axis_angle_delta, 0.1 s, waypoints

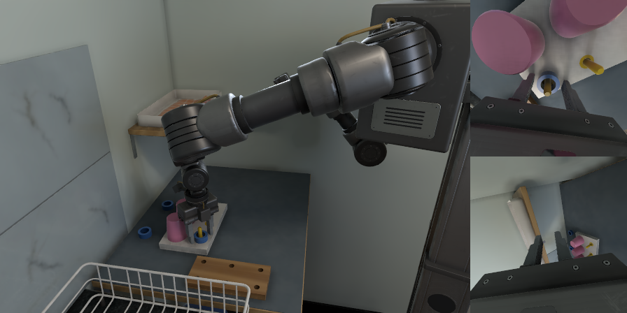R 522 -156 1172, 82 27 -50, -47 -15 -87, 25. L 523 259 879, 0 0 -100, -41 -91 0, 54. Base. Camera -3 888 1531, 48 -76 -44, -86 -52 -3

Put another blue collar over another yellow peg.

right position: 0.0 0.0 0.0
left position: 0.1 0.0 2.6; rotation: 0.44 -0.10 -0.89 0.5
base: 0.0 0.0 0.0
